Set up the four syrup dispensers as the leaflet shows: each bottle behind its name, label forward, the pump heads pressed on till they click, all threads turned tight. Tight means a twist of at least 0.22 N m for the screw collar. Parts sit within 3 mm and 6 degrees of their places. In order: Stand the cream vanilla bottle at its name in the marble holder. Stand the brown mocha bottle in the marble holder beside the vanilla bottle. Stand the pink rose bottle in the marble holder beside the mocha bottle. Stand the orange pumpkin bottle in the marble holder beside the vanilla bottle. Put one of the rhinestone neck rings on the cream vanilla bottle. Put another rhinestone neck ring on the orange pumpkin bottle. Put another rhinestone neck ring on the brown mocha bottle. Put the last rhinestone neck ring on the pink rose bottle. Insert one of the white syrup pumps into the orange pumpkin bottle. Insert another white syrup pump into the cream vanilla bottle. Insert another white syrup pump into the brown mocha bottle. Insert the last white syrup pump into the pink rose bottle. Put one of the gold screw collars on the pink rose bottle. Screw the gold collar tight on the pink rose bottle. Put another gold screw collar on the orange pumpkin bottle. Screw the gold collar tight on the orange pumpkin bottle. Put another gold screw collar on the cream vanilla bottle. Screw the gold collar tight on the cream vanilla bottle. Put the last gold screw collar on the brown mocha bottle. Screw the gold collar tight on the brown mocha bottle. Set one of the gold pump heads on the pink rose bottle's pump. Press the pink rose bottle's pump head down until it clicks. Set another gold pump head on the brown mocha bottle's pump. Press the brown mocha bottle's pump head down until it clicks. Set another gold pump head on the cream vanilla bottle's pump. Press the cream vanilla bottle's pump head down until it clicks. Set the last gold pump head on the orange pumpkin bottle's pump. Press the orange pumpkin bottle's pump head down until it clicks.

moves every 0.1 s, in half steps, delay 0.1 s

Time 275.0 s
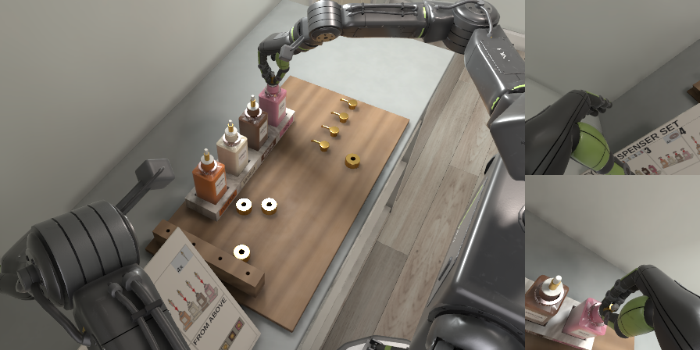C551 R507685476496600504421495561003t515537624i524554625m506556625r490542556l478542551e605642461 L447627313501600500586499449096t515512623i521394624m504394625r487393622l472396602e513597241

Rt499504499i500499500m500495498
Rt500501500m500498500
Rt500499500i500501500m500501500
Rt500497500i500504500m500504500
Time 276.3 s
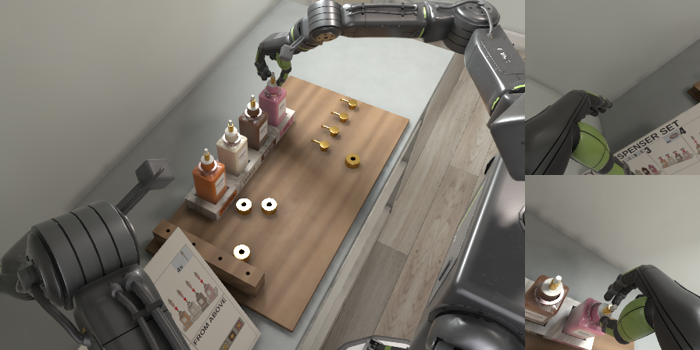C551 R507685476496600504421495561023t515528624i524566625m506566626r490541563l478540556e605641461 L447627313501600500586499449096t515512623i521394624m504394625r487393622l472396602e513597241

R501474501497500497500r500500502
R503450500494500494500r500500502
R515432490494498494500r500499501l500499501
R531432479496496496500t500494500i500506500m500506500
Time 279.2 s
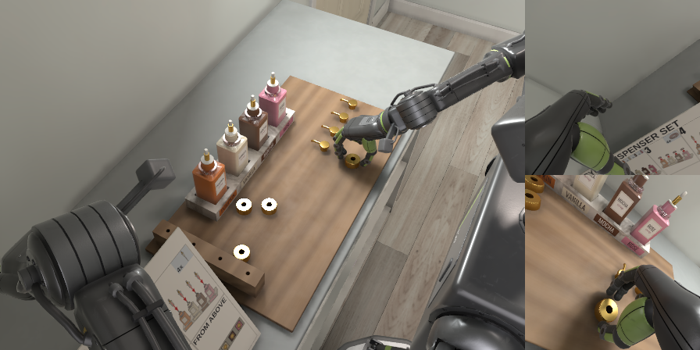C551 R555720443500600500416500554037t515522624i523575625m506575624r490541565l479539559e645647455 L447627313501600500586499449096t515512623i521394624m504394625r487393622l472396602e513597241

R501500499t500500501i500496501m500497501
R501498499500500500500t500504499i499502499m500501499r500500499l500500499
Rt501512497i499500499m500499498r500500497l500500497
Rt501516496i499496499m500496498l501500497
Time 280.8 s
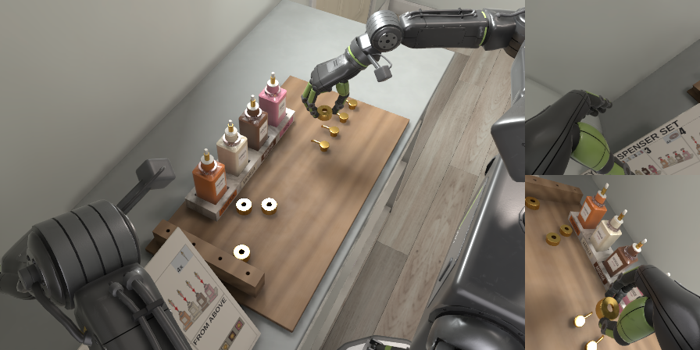C551 R535690458501600500401501490029t515526624i524570625m506570625r490541557l478541551e636644458 L447627313501600500586499449096t515512623i521394624m504394625r487393622l472396602e513597241

R442424538500442503500r500501499
R438428543501442501500
R436444541501446501500
R437468537500456500500
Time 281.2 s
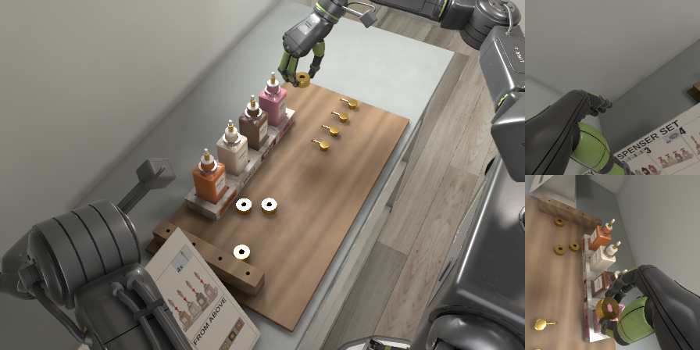C551 R521674467500600500414500449029t515526624i524570625m506570625r490542556l478541551e614640462 L447627313501600500586499449096t515512623i521394624m504394625r487393622l472396602e513597241

R442486536500462500500
R450494532501468501500
R458498527503474500500
R472498518503482500500
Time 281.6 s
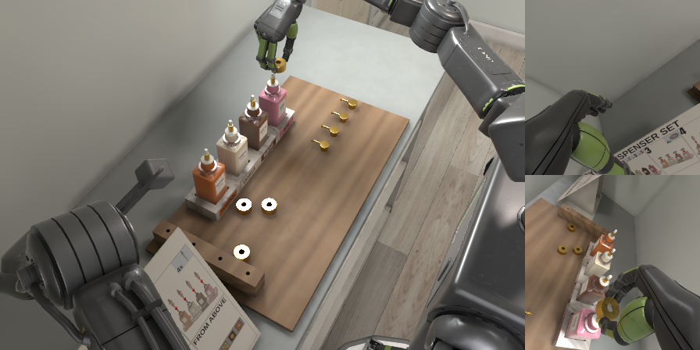C551 R509672474500600499432499427029t515526624i524570625m506570625r490542556l478541551e587637457 L447627313501600500586499449096t515512623i521394624m504394625r487393622l472396602e513597241

hold
R503498503
hold
hold
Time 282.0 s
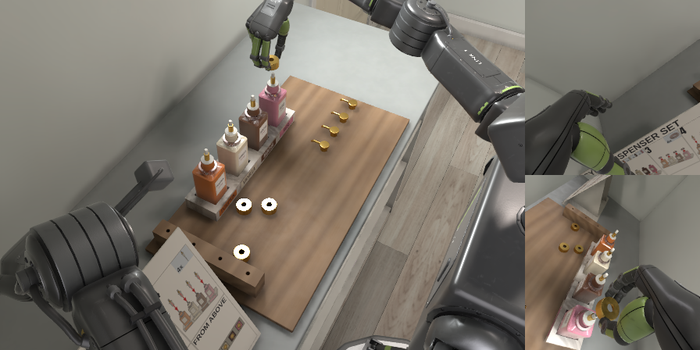C551 R506672476500600500436500423029t515526624i524570625m506570625r490542556l478541551e576636453 L447627313501600500586499449096t515512623i521394624m504394625r487393622l472396602e513597241

hold
R503512500
R504528501499498501500
R507536501
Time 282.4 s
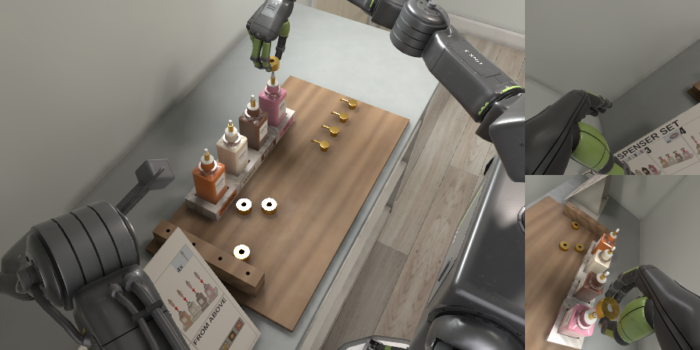C551 R506674476500600500436500423029t515526624i524570625m506570625r490542556l478541551e577636453 L447627313501600500586499449096t515512623i521394624m504394625r487393622l472396602e513597241

R507534501499500501500
R507526501
R504516501499500501500
R501514499
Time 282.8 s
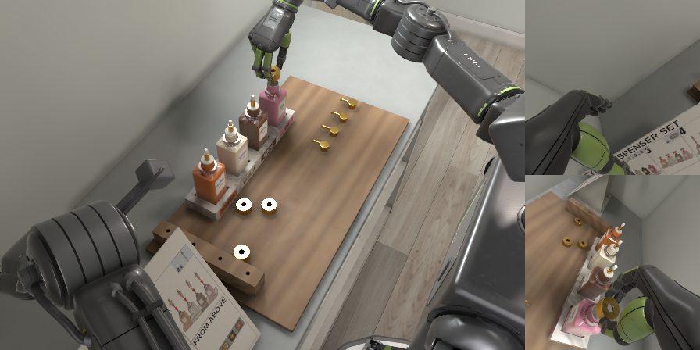C551 R507681477499600499437499423029t515526624i524570625m506570625r490542556l478541551e578641454 L447627313501600500586499449096t515512623i521394624m504394625r487393622l472396602e513597241

R503514497
R503508497
hold
hold
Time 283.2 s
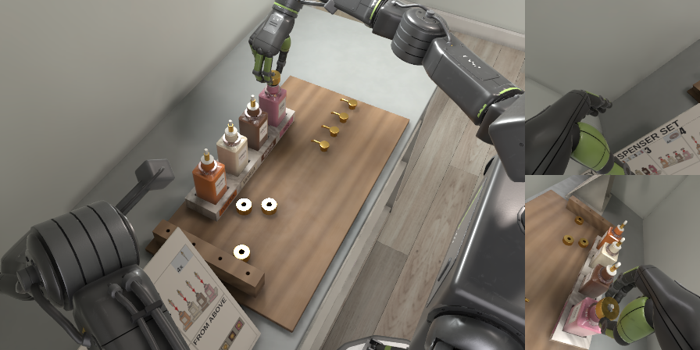C551 R507683477499600499437498423029t515526624i524570625m506570625r490542556l478541551e579642454 L447627313501600500586499449096t515512623i521394624m504394625r487393622l472396602e513597241

hold
R504498498
R504500498e504494501 Le499500501
R504504498
R504504498
R503504497
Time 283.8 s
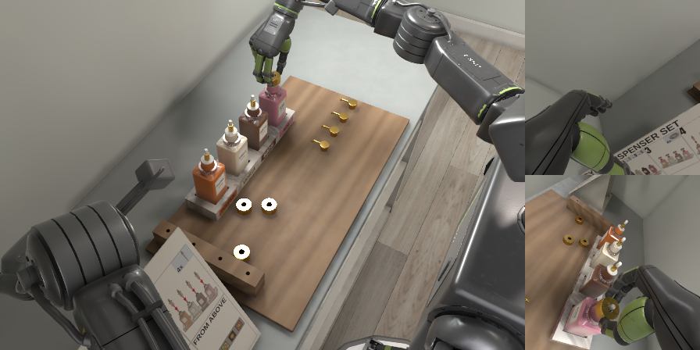C551 R507684476499600499437498423029t515526624i524570625m506570625r490542556l478541551e579642455 L447627313501600500586499449096t515512623i521394624m504394625r487393622l472396602e513597241

R503504500
R503506500
R503508497
R503508497
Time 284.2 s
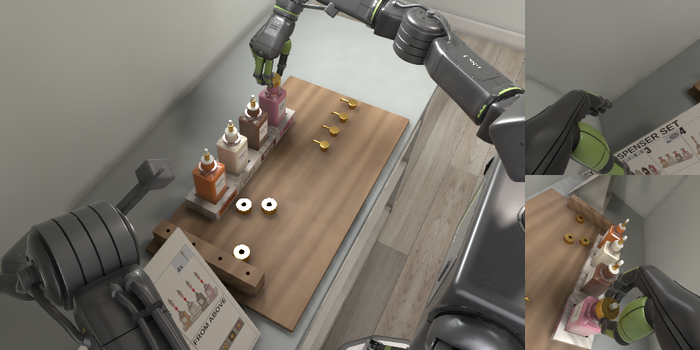C551 R507686477499600499437498423029t515526624i524570625m506570625r490542556l478541551e579642455 L447627313501600500586499449096t515512623i521394624m504394625r487393622l472396602e513597241

R503508500
hold
hold
R504500498
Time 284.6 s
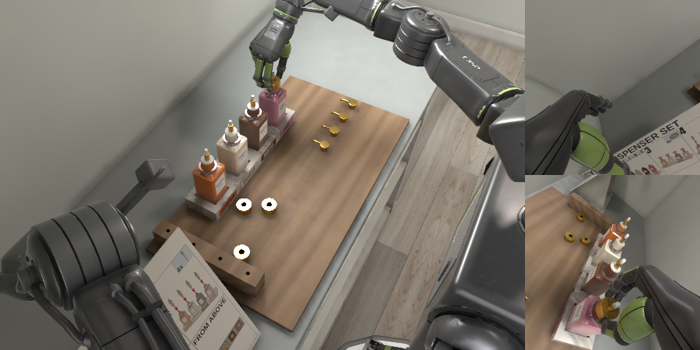C551 R507687476499600498437498423028t515527624i524570625m506570625r490542556l478541551e579643455 L447627313501600500586499449096t515512623i521394624m504394625r487393622l472396602e513597241

hold
R503500500500506500500
R503500500500530500500
R503500497500556497500
R503500497500578497500
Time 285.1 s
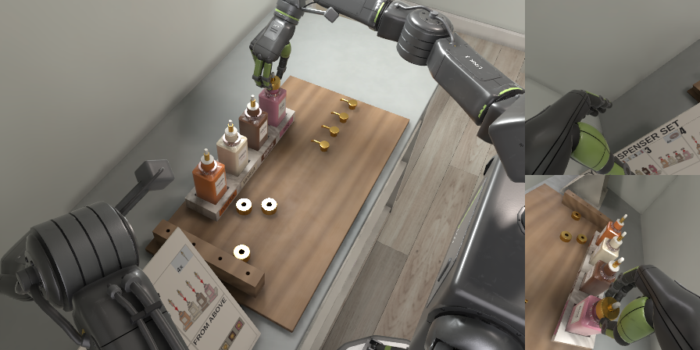C551 R507687476499600499429498429028t515527624i524570625m506570625r490542556l478541551e584644457 L447627313501600500586499449096t515512623i521394624m504394625r487393622l472396602e513597241

R501502499500590500500e590492522
R501502499500588500500
R501502499499582499500
R500502497499580499500
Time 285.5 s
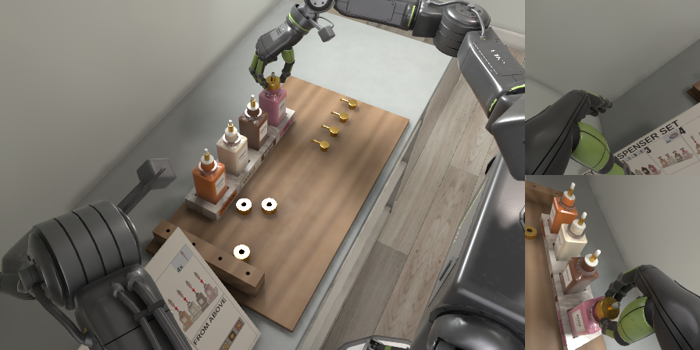C551 R507687476500600499401500484028t515527624i524570625m506570625r490542556l478541551e602642461 L448626313501600500586499449096t515512623i521394624m504394625r487393622l472396602e513596241

R500502497500578500500e514472500
R500502500501578499500e496482499
R501502499500584497500t504515496m499492497r500501499
R500504500500592497500
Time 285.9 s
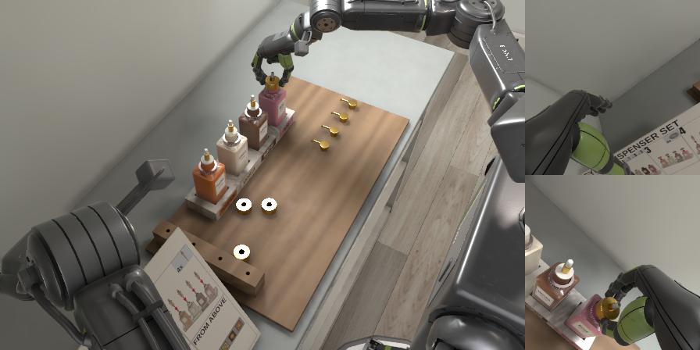C551 R507687476499600499409500542028t514526624i524570625m506570625r490542556l478541551e605638461 L447627313501600500586499449096t515512623i521394624m504394625r487393622l472396602e513597241

R499504501500596497500
R500502500500598497500
R501502501501600496500
R501504501501600496500e407492470
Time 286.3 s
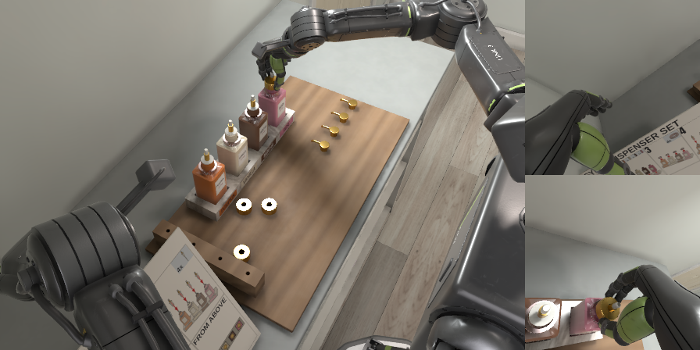C551 R506687476499600499459501591028t516526624i523569625m505569624r490543556l478541551e594637459 L447627313501600500586499449096t515512623i521394624m504394625r487393622l472396602e513597241

R501504501500598497500
R504502501500598497500t501516496m501494499
R504502501498600496500e410506450
R504504501498600496500
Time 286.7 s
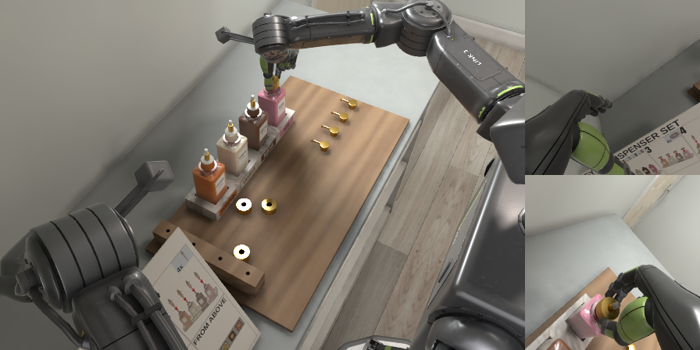C551 R506687476499600500532501595028t516526624i523569625m506569624r490543556l478541551e576636452 L447627312501600500586499449096t515512623i521394624m504394625r487393622l472396602e513597241

R504504501500590497500
R506504500500574497500t503513497i499495499m500494498
R506504500499546499500t501506499i500498500m500497499
R506504500499520499500t500499500i500501500m500501500
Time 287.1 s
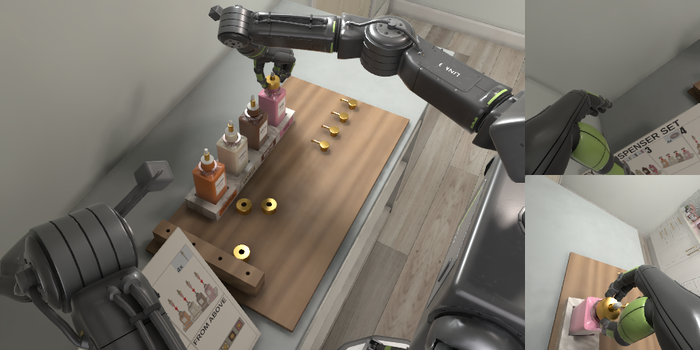C551 R506687477500600500583500555028t514526624i524569625m506570625r490543556l478541551e558639440 L447627312501600500586499449096t515512623i521394624m504394625r487393622l472396602e513597241

Rt500497500i500503500m500503500
R504502498499502501500t501496500i500505500m500505500
Rt501492500i500506500m500507500r500498504l500500502
Rt502492500m500504500l500499503
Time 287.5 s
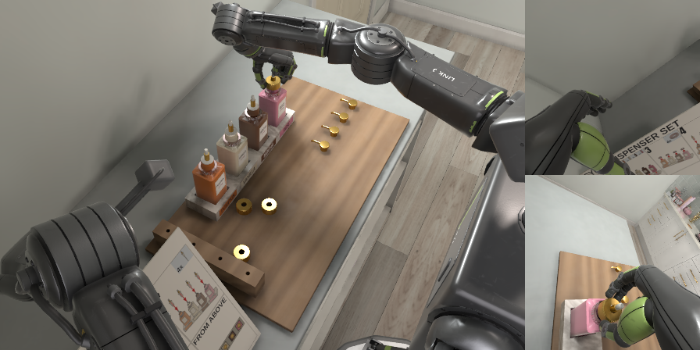C551 R506688477500600500588500547035t514522624i524572625m506573625r490543556l478541551e555640437 L447627313501600500586499449096t515512623i521394624m504394625r487393622l472396602e513597241

Rt501495500r500498507l501498506
Rt500499500
Rr500500504l500500503
Rr500500502l500500502
